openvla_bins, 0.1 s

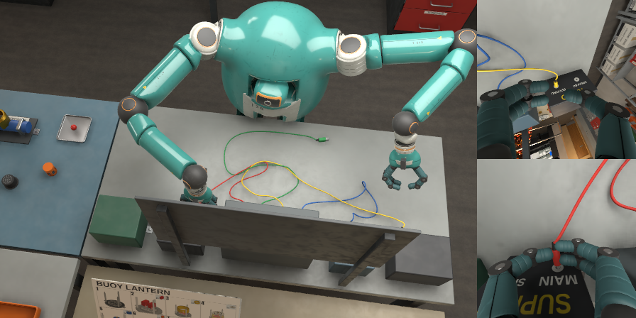R -128 154 1518, -1 44 90, 99 16 -7, 4, tips 0 -13 129, 12 6 130, -12 11 130. L 524 91 1432, 19 82 53, 90 7 -42, 20, tips 0 19 130, 12 -18 131, -12 -18 131. Base. Camera 1469, -1 -44 -90

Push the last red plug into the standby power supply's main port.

129 129 127 124 127 129 0 128 128 128 128 128 128 128 128 128 128 128 128 128 128 128 42 128 128 128 128 128 128 128 128 128 128 128 128
